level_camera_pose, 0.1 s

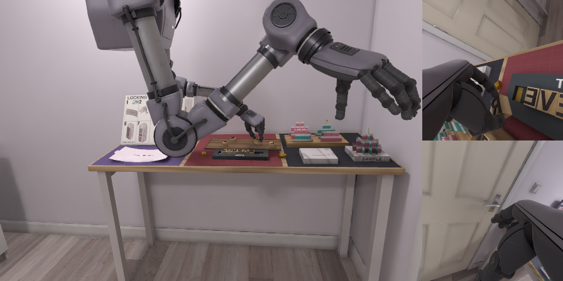R 278 107 479, 32 95 -2, 62 -23 -75, 96, tips 15 -12 123, 26 105 124, 5 106 125, -16 106 122, -40 102 103. L 200 381 1243, 30 94 15, -64 8 77, 17, tips 15 -24 124, 22 -66 125, 5 -45 63, -12 -43 56, -28 -40 51. Base. Camera 462, -2 29 96, 100 6 0
R569527370532595498562477425096t500500500i500500500m500500500r500500500l500500500 L550595561530594515436508577017t500500500i500500500m500500500r500500500l500500500 B500500500

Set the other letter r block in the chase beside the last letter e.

L549595557533594503465509593002t503484496i499516495m500501500r500501501
